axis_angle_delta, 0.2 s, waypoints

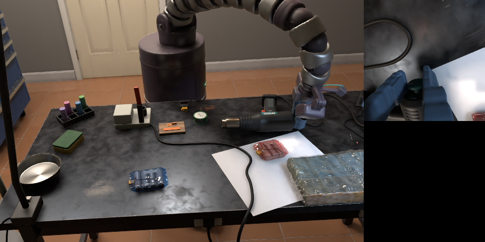R 593 -243 29, -11 26 -96, 36 -89 -28, 29. Camera 659 -1314 737, -36 75 -56, 91 40 -5

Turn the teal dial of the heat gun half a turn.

position: -0.2 -0.1 0.5; rotation: -0.95 -0.31 -0.04 17.4; gripper: 2.6
